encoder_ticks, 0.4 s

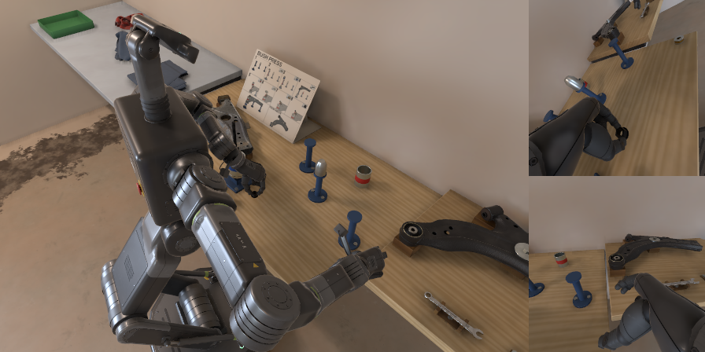R joints 53 94 -84 111 -74 10 -160, 391 -383 916, 13 57 -81, 98 -20 2, 86, tips 15 -4 124, 24 97 125, 6 97 125, -10 40 66, -22 39 60. L joints 45 38 -88 138 12 -82 66, 269 41 856, 0 1 -100, -87 50 1, 6, tips 15 -31 124, 16 -60 125, 7 -45 63, -10 -43 56, -22 -42 51. Torso joints 337. Base. Camera -126 -838 1833, 32 66 -68, 89 -45 -1
2647,3123,1091,3314,1211,2161,222,86,15,-4,124,24,97,125,6,97,125,-10,40,66,-22,39,60,2560,2478,1044,3613,2189,1110,2797,6,15,-31,124,16,-60,125,7,-45,63,-10,-43,56,-22,-42,51,337,0,0,2048

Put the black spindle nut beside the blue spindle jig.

2648,3124,1093,3316,1207,2162,227,87,15,-4,124,24,97,125,6,97,125,-10,40,66,-21,39,60,2482,2420,967,3499,2054,1184,2822,0,16,-48,119,18,-46,119,6,-45,63,-10,-43,56,-21,-41,51,336,0,0,2048
